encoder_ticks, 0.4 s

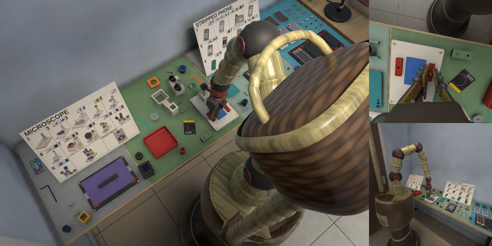R joints 32 13 43 108 1 15 145, 383 -218 851, 0 0 -100, -4 100 0, 14. Torso joints 277. Base. Camera 42 404 2092, 29 -35 -89, -73 -68 3
2412,2199,2534,3282,2060,2223,3694,14,277,0,0,2048

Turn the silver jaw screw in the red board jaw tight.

2415,2205,2531,3272,2049,2232,3066,14,277,0,0,2048
